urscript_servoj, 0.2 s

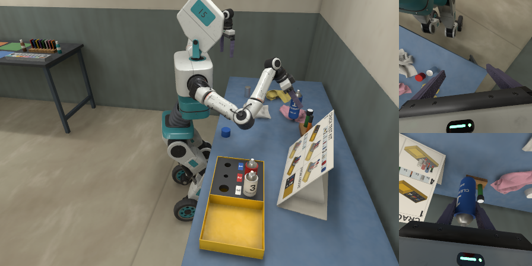R joints 72 55 -36 108 -122 106 44, 554 -366 213, 61 -13 -78, 21 98 0, 51. L joints 158 67 -120 111 -54 114 -118, 314 343 257, 0 0 -100, -31 95 0, 128. Torso joints 278. Base. Camera -90 -1537 888, 9 82 -57, 99 -12 -1
servoj([1.2583, 0.9664, -0.6238, 1.8899, -2.1348, 1.8534, 0.7650]) # right
rq_move(153) # right
servoj([2.7651, 1.1758, -2.0881, 1.9318, -0.9481, 1.9819, -2.0517]) # left
rq_move(0) # left
set_torso([0.278])
set_base([0.000, 0.000, 0.0000])

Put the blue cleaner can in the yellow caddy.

servoj([1.1815, 1.0467, -0.5883, 1.9958, -2.0983, 1.8534, 0.8385]) # right
rq_move(173) # right
servoj([2.7656, 1.1767, -2.0880, 1.9328, -0.9491, 1.9822, -2.0516]) # left
set_base([0.000, 0.000, -0.0001])
